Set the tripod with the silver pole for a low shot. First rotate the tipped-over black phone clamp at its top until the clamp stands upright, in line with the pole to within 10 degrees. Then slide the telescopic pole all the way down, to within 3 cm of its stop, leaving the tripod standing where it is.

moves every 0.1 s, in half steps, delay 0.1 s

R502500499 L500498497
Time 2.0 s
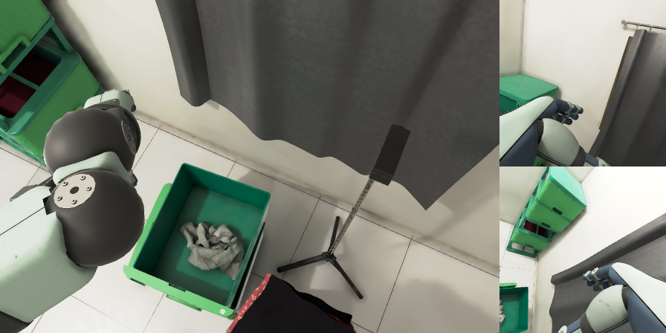C567 R445626313500600499468501595081t513490603i518589604m503590605r489590602e416579245 L320608295587544522522505403081t513510603i518411604m503411605r489410602e261613197

R514504502504504499500t500503501i500497501m500496500r500496500
R530510507512508499500t500507501i500493501m500493500r500493500e502500499
R550516513518514497500t500510501i500490501m500490500r500490500 L503500498
R563522518524518495500t500511500i500490500m500489500r500490500
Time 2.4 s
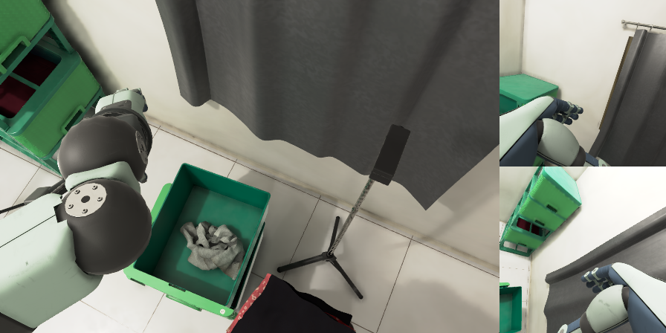C567 R450627315501600505472495596077t513495605i518583606m503584605r490584602e416579245 L320608295587544522522505403081t513510603i518411604m503411605r489410602e261614197

R571526519526522495500t500511500i500490500m500489500r500489500
R570526518526522495500t500511500i500490500m500489500r500489500
R569526519524522495500t500505500i500498500m500498500r500494500
R570524518524526495500t501514499i500493500m500496500r500496500
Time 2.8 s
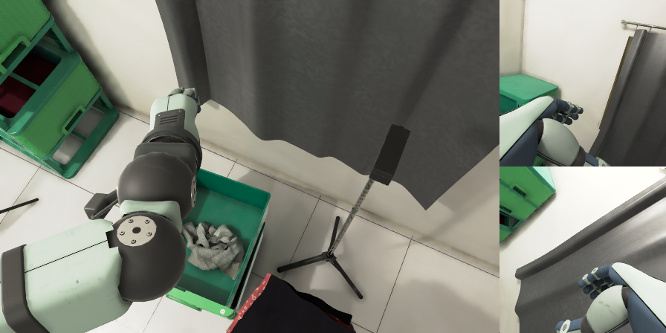C567 R465633320506597524487477597050t513508605i518571606m503571605r490571602e418580248 L320608295587544522522505403081t513510603i518411604m503411605r489410602e261614197

R569524516522526493500t500502500i500499500
R565524514521526495500t500504500i500498500
R563522511521526495500t499496500i500499500m500498500
R560522510520528493500i500499500e506516535
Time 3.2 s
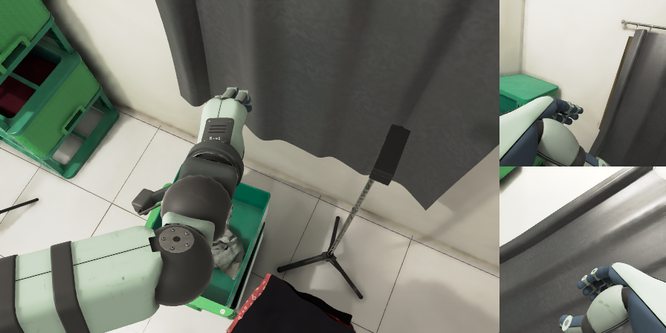C567 R480638325516591537505461592042t513513605i518568606m503569605r490569602e422581253 L320608295587544522522505403081t513510603i518411604m503411605r489410602e261614197

R558522507518528494500t500498500e499520538
R555520507517528492500e497520537
R551518505514530492500
R548516501514530492500
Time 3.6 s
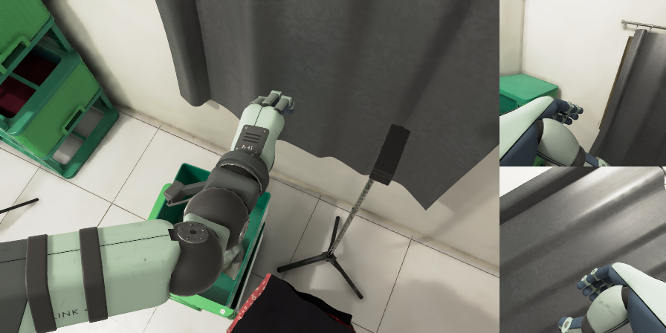C567 R493643327530585544522449583044t513511604i518568606m503568605r490569602e423585260 L320608295587544522522505403081t513510603i518411604m503411605r489410602e261614197

R543514498514530489500
R539514496512530489500e472528533
R535514497510530487500e466534535 L500498497
R531512495512530486500
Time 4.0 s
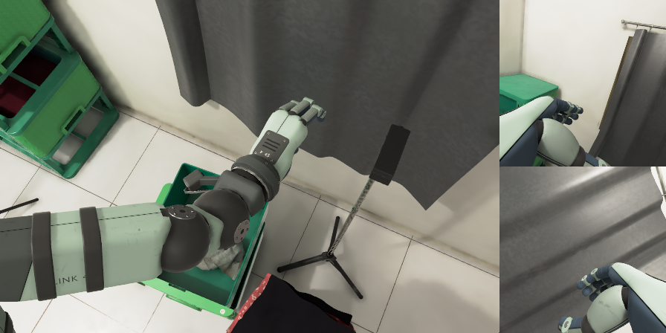C567 R504646327546578543536439571044t513511604i518568606m503568605r490569602e419590267 L320608295587544522522505403081t513510603i518411604m503411605r489410602e261614197

R526510495511530484500
R525510494510530483500
R521510492511528482500
R520510493512528483500
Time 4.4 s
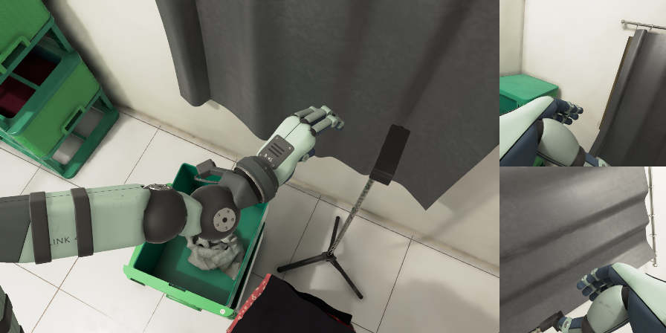C567 R510649326564568536543430557044t513511604i518568606m503568605r490569602e411601277 L320608295587544522522505403081t513510603i518411604m503411605r489410602e261614197

R517508492512528483500
R517508492513526480500
R515508494515526479500
R515508494516526481500
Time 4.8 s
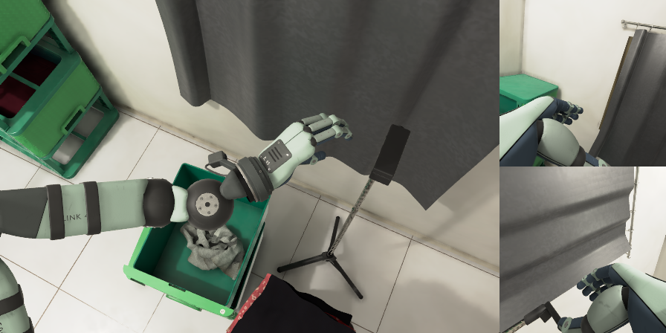C567 R515651324581553526542418539044t513511604i518568606m503568605r490569602e406619287 L320608295587544522522505403081t513510603i518411604m503411605r489410602e261614197

R512508493514522482500
R510508493514520482500
R508506494511518484500
R508504497509514488500
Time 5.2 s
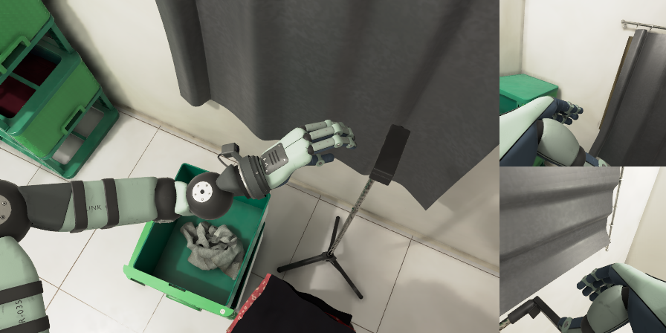C567 R517652323590540517535410524044t513511604i518568606m503568605r490569602e407631292 L320608295587544522522505403081t513510603i518411604m503411605r489410602e261614197

R505504496507510492500
hold
hold
hold
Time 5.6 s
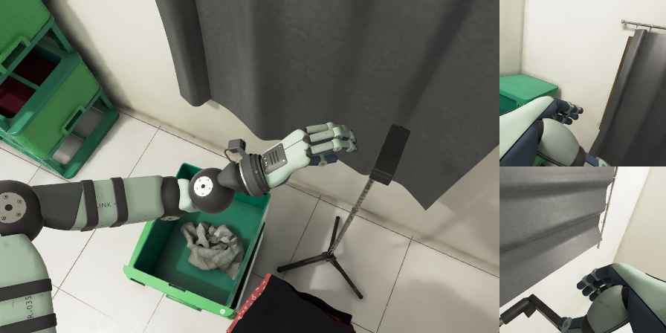C567 R518653323592536514533408520044t513511604i518568606m503568605r490569602e408634293 L320608295587544522522505403081t513510603i518411604m503411605r489410602e261614197

hold
hold
R502498496
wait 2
R505500496502500499500i500499500
R518510494503500490500t500504500i500496500m500496500r500496500
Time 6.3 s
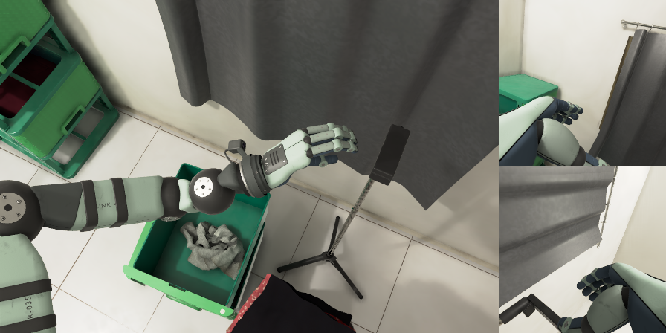C567 R518653323592536514533408520044t513511604i518568606m503568605r490569602e408634293 L320608295587544522522505403081t513510603i518411604m503411605r489410602e261614197

R537522493502500483500i500498500m500499500r500493500
R551526495503502478500t501513498i500493499m500496499
R560524498504502472500t500501500i500497500m500498500r500499500
R557516500505500474500t500502500i500495500m500495500r500498500
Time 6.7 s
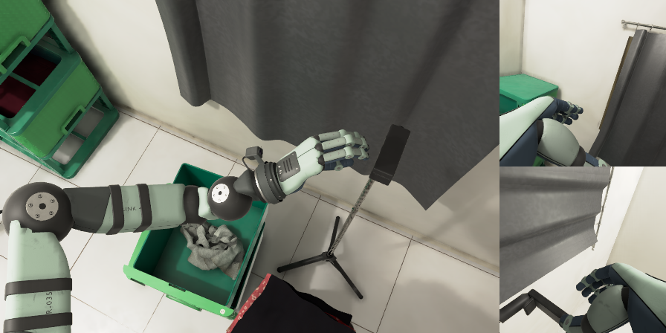C567 R525656322596525514523404518035t513517604i518564605m503565605r490563602e416646296 L320608295587544522522505403081t513510603i518411604m503411605r489410602e261614197

R550508500505500479500t499501501i500495500m500494500r500495500e558570497
R538504501502500489500i500494500m500495500
R528502501t500504500i500495500m500495500r500495500
R517498500t500505500i500496500m500495500r500495500
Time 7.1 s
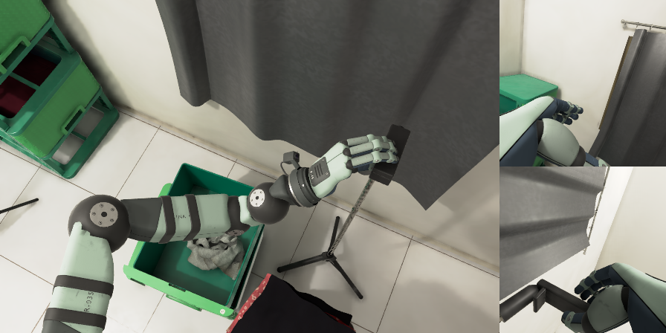C567 R537659323599510514508402515025t512520605i518556605m503558605r490558602e430661296 L321608295587545522522505403081t513510603i518411604m503411605r489410602e261614197

Rt500503500m500499500
Rt501510497i500494498m500498499r500498500
Rt501517495i500490497m500496499r500495500
Rt502524491i499487496m500493498
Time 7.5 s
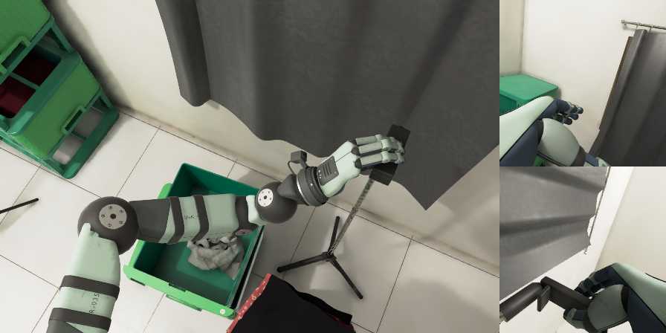C567 R539659323598510514508402516014t513526604i518551604m503555605r490554602e431661295 L320608296587544522522505403081t513510603i518411604m503411605r489410602e261614197

Rt502522490i499487495m500493498
R498498497i499486494r500494498
Rt503522490i500484494m500494498
Rr501494498
hold
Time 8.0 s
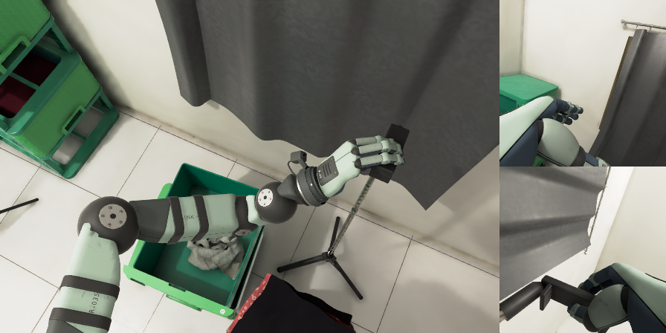C567 R539659323598510514508402516007t513531603i518549605m503551604r489550603e431661295 L321608295587545522522505403081t513510603i518411604m503411605r489410602e261614197

Rt503523489
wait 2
R500494497492500503500
R502490499484500509500
R501484502477502512500
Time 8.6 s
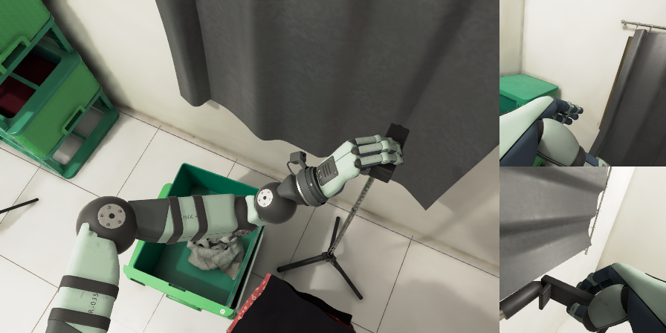C567 R539659323598512514509402518007t514530603i519549605m503550604r490550602e431660296 L321608296587545522522505403081t513510603i518411604m503411605r489410602e261614197

R501482502471502514500
R502482503469500515500
R504482505469500515500
R504482505469500515500
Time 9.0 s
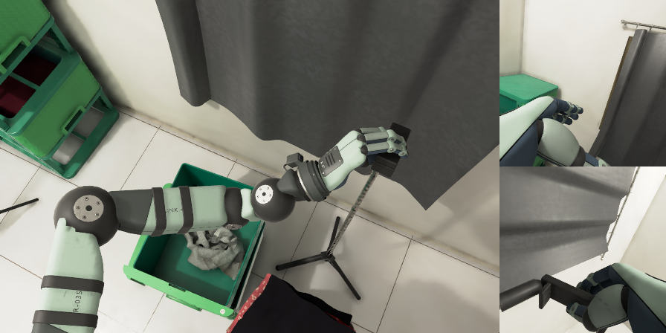C567 R539656324596525510519409538007t514530603i519549605m503550604r490549602e426651297 L320608296587544522522505403081t513510603i518411604m503411605r489410602e261614197

R504484505470500517500i498484493m501496499
R505484506470502517500
R506484508469502515500
R507488510469500515500
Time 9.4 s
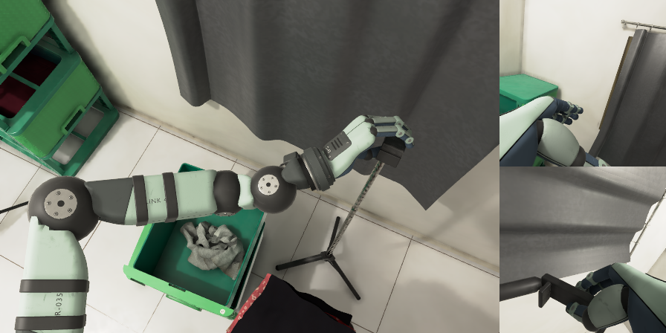C567 R540653326592539501531426559007t515530603i521548605m504550604r490549602e423637295 L320608295587544522522505403081t513510603i518411604m503411605r489410602e261614197

R507490510470500517500
R507490510469500518500
R508490511468500517500i495484492
R510492513469500515500
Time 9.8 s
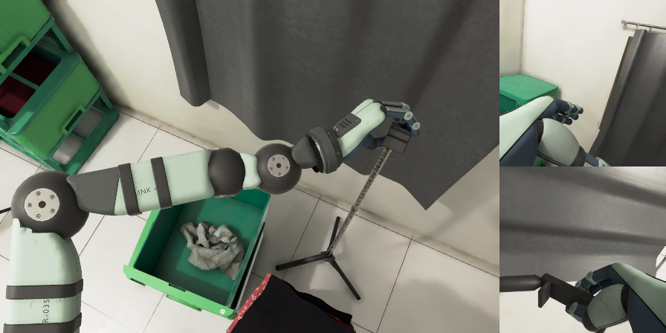C567 R541650328586550491539446575007t515530603i521548605m504550604r490548602e425628293 L320608295587544522522505403081t513510603i518411604m503411605r489410602e261614197

R510492513469500515500
R508490511469500515500i502485493m500497498
R507490512469500515500
R507492512470500517500
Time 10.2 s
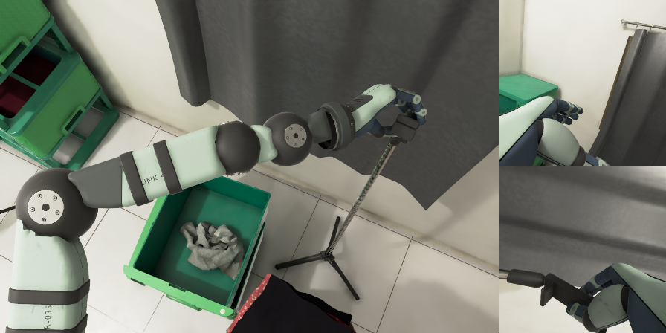C567 R543650331580556478544471585006t513530603i514549604m504549604r490548602e432623291 L321608296587545522522505403081t513510603i518411604m503411605r489410602e261614197

R507494512470500517500
R507496512472500513500
R506498511477500512500i502484493r500499500
R504500509478500511500
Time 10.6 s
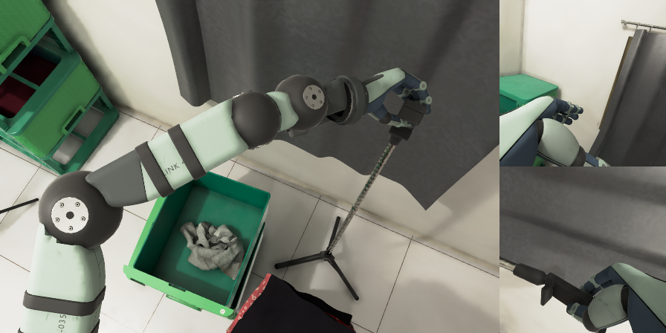C567 R544649334574559466546494589006t513530603i514549604m504549604r490548602e440621290 L320608295587544522522505403081t513510603i518411604m503411605r489410602e261614197

R505502506482500509500
R502500503489500506500
R500500500
hold
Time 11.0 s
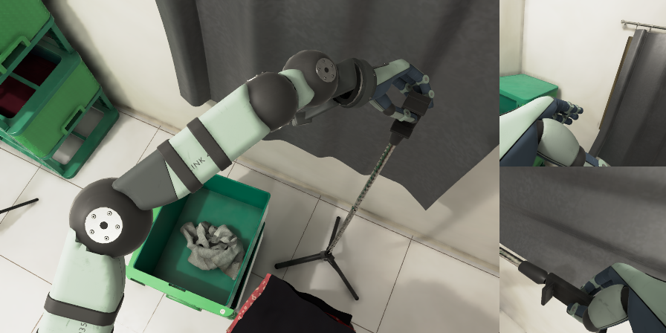C567 R545649336570558458546509588006t513530603i514549604m504549604r490548602e449620287 L321608295587544522522505403081t513510603i518411604m503411605r489410602e261614197

hold
R500524497
R500552497
R500576497
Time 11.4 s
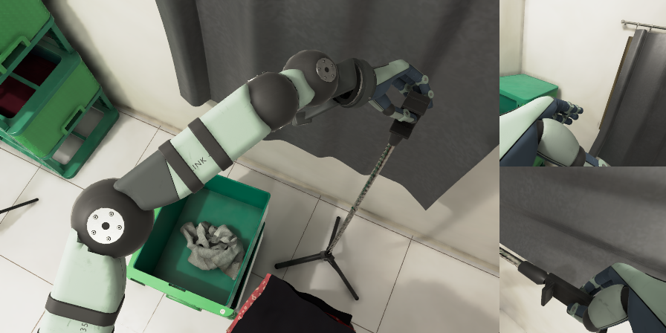C567 R545651336570558458546509589006t513530603i514549604m504549604r490548602e448621288 L320608295587544522522505403081t513510603i518411604m503411605r489410602e261614197

R500592497t502523489i503483492m500498499r500498499
R500598497
R500598497e493564518
R500598497
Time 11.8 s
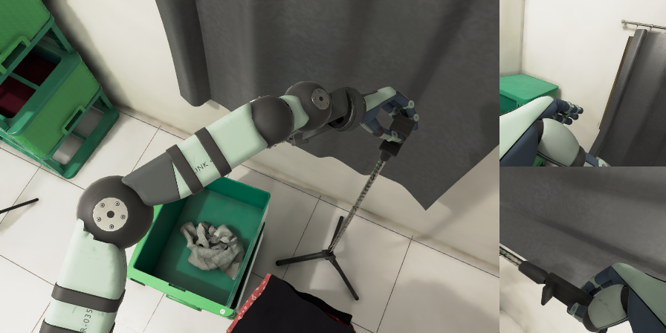C567 R545670336569558458546509588006t513530603i514549604m504550604r490548602e445631292 L320608296587545522522505403081t513510603i518411604m503411605r489410602e261614197

R500598497
R500596497
R500594497
R500586497
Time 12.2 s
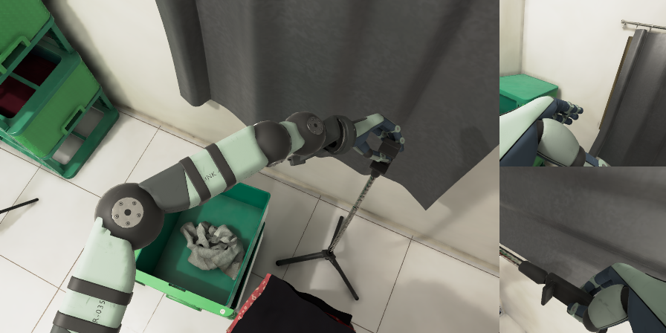C567 R545693336569558458546509588006t513530603i514549604m504550604r490548602e446644294 L320608295587545522522505403081t513510603i518411604m503411605r489410602e261614197

R500572497
R500554497
R500538497
R500520497t501523489i503481491r500499500
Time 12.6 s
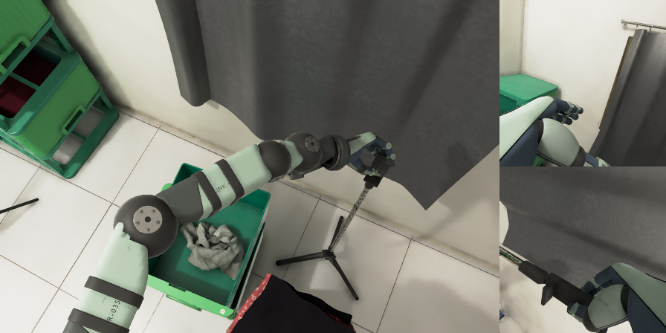C567 R545709336569558458546509588006t513530603i514549604m504550604r490548602e448655293 L321608296587545522522505403081t513510603i518411604m503411605r489410602e261614197

R500506497
hold
hold
hold
R498504497
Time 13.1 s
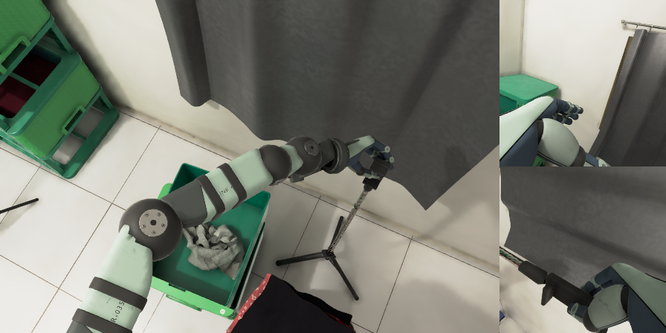C567 R545712336569559458546509588006t512530603i514549604m504550604r489548602e449657293 L320608295587544522522505403081t513510603i518411604m503411605r489410602e261614197

R498508497
R500510497
R500510497502500499500
R500510497
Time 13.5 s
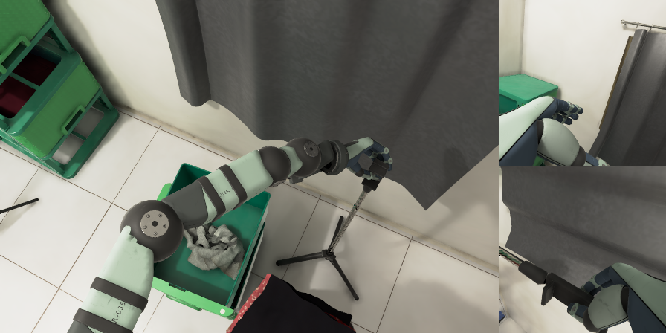C567 R545715336569558458546509588006t512530603i514549604m504550604r489548602e449658292 L320608295587544522522505403081t513510603i518411604m503411605r489410602e261614197

R500510497
R500510497
R500510497
R500510497
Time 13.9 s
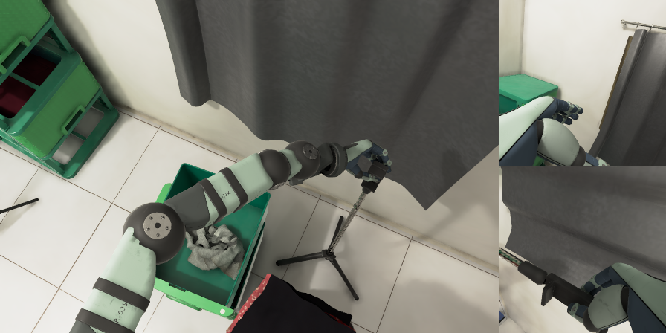C567 R545717336570558458546508588006t512530603i514549604m504550604r489548602e450660292 L320608295587544522522505403081t513510603i518411604m503411605r489410602e261614197

R500510497
R500500497500500500500
hold
hold
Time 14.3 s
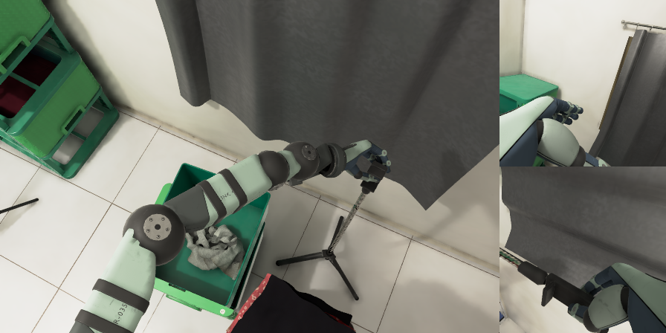C567 R545717336570558458546508588006t512530603i514549604m504550604r489548602e450660292 L320608295587544522522505403081t513510603i518411604m503411605r489410602e261614197

R500500497
hold
hold
R500500497500500503500t502522491i503481491m500498500r500498499
Rt501511496i502490496m500499500r500499500
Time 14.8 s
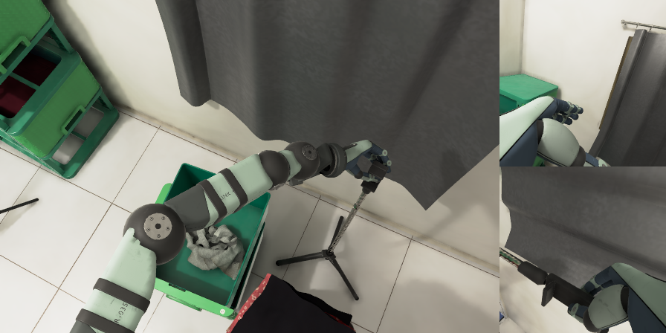C567 R545717336570558458546508588006t512530603i514549604m504550604r489548602e450660292 L320608295587544522522505403081t513510603i518411604m503411605r489410602e261614197

R499500498t500500499i499500500m500500499r500501500
Rt499500500i499501500m500501500
R497498500t499500500m500501500r500501500
R497496500t500500499i500501500m500501500r500502500
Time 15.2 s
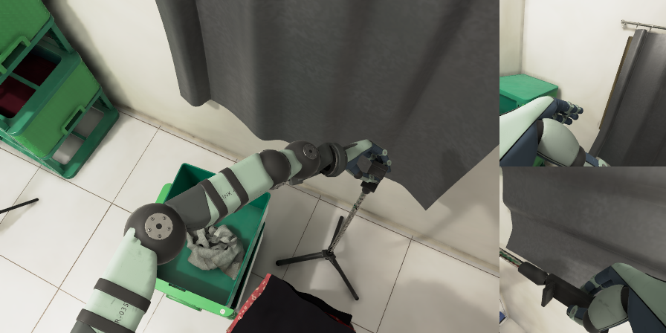C567 R545717336569559458546509588010t511528603i514551605m504551604r489549602e450660292 L320608295587544522522505403081t513510603i518411604m503411605r489410602e261614197

R494494499t500499500i499501500m500502500r500502500
R490490503t501495500i499505500m500506500r500506500
R483482508t501489501i500510501m500509501r501508500
R468472517t501484501i502513501m500509501r500511500
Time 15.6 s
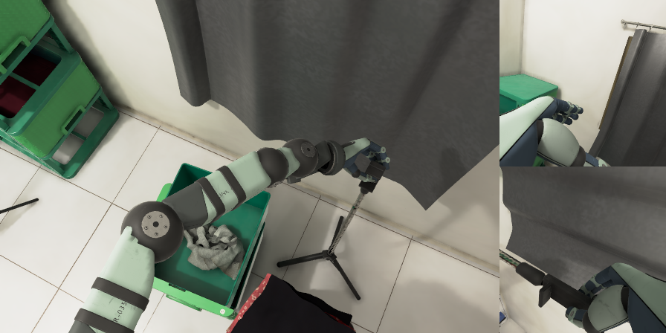C567 R543716337569559458546509588017t512524603i513554605m503555604r489553602e449659292 L321608296587545522522505403081t513510603i518411604m503411605r489410602e261614197

R453460525i502513500m500510501r500513500
R440448530t500489500i501513500m500510501r500510500
R432442536t500490500i502512500m500514500r500512500
R435444533t500489500i502512500m500514500r500513500
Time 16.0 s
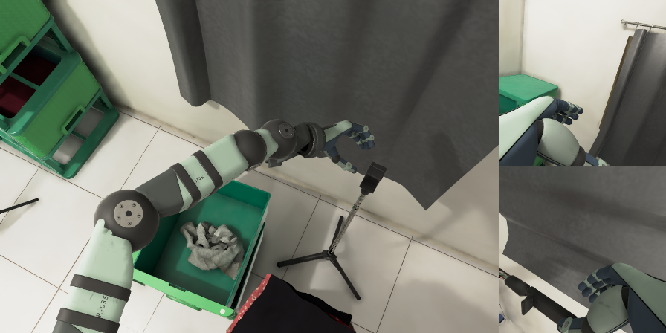C567 R532707344569559458546509588048t512509604i515570605m503568605r490567603e441653295 L321608296587545522522505403081t513510603i518411604m503411605r489410602e261614197

R447454527t500489500i502511500m500514500r500514499
R472474513t500489500i501510500m500512500r500513499
R492492503t500489499i501507500m500510500r500509500
Ri501506499r500506500
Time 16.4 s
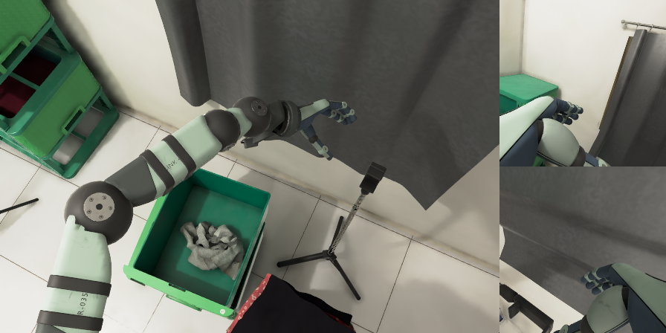C567 R523699349569559458546509588081t512493604i517586605m503586606r489586602e433647296 L320608295587544522522505403081t513510603i518411604m503411605r489410602e261614197

Ri500503499r500504500
Rr500503500
hold
R499498496
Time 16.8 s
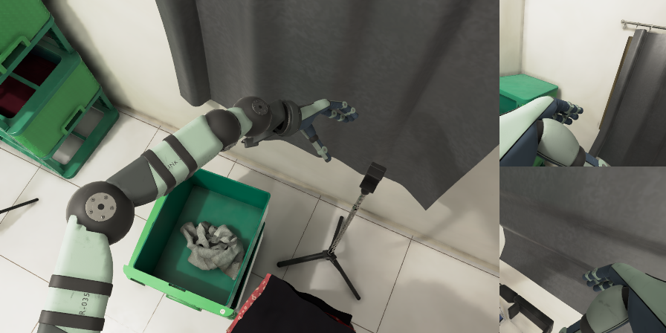C567 R523699349569559458546509588081t512490603i518589604m503589605r489590602e433647296 L321608295587545522522505403081t513510603i518411604m503411605r489410602e261614197

hold
hold
hold
hold
